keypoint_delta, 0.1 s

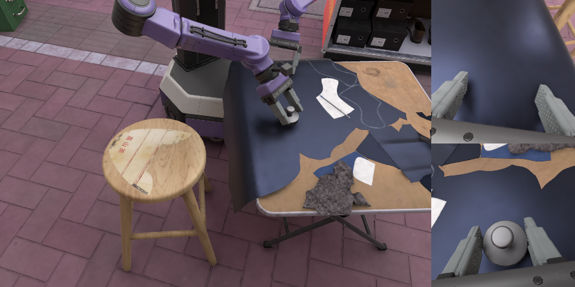R 221 673 673, 54 69 -48, -66 0 -76, 58. L 216 692 918, -22 72 -66, -95 0 32, 94. Camera 712, 0 77 64, 100 0 0

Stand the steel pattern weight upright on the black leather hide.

R501516500516502522484502483 L500505500498504504507504503
